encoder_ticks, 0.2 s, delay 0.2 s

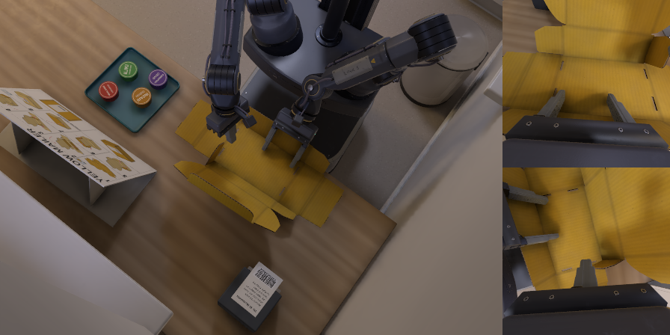R joints -29 30 -7 79 -7 65 -55, 516 -34 93, 17 23 -96, 97 -19 12, 0. L joints -23 16 8 128 -95 36 103, 459 92 18, 72 -1 -69, -2 -100 0, 80. Torso joints 288. Base. Camera 1006 247 1513, -30 -13 -95, -53 85 5
1714,2384,1973,2951,1965,2789,1424,0,1787,2234,2142,3509,972,2460,3221,80,288,0,0,2048

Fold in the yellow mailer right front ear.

1670,2205,1921,3148,1974,2807,1691,0,1792,2245,2138,3509,975,2452,3220,80,287,0,0,2048
